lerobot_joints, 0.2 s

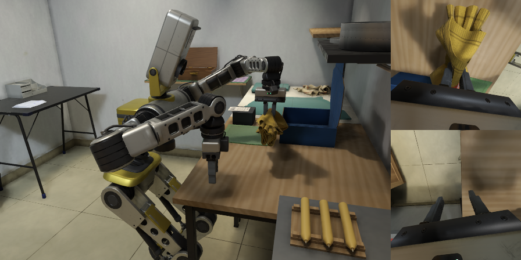R joints 123 72 -101 126 -70 100 -135, 324 -280 882, 0 0 -100, -17 99 0, 59. L joints 119 29 -97 90 115 -97 -30, 445 109 936, 0 0 -100, -100 1 0, 16. Torso joints 221. Base. Camera 540 -1042 1307, -31 89 -34, 95 32 -4
{"right_j1.pos": 123.3, "right_j2.pos": 72.1, "right_j3.pos": -101.3, "right_j4.pos": 126.0, "right_j5.pos": -69.9, "right_j6.pos": 100.4, "right_j7.pos": -135.2, "right_grip.pos": 54, "left_j1.pos": 118.9, "left_j2.pos": 28.8, "left_j3.pos": -97.5, "left_j4.pos": 89.5, "left_j5.pos": 115.0, "left_j6.pos": -97.0, "left_j7.pos": -29.7, "left_grip.pos": 14, "t1.pos": 220.6, "forward.pos": 0.0, "left.pos": 0.0, "turn_left.pos": 0.0}

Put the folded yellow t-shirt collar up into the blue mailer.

{"right_j1.pos": 123.5, "right_j2.pos": 72.3, "right_j3.pos": -101.2, "right_j4.pos": 126.2, "right_j5.pos": -69.9, "right_j6.pos": 100.5, "right_j7.pos": -135.0, "right_grip.pos": 54, "left_j1.pos": 119.0, "left_j2.pos": 28.8, "left_j3.pos": -97.4, "left_j4.pos": 89.8, "left_j5.pos": 115.1, "left_j6.pos": -97.0, "left_j7.pos": -29.5, "left_grip.pos": 8, "t1.pos": 220.6, "forward.pos": -22.6, "left.pos": 0.0, "turn_left.pos": 0.0}
